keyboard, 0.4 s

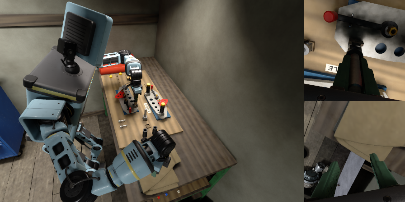R 83 699 325, 0 100 0, 45 0 89, 52. L -54 771 877, 0 100 0, -38 0 93, 15. Base. Camera 903, 6 67 74, 100 -9 0

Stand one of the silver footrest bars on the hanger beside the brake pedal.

L> f18 x15
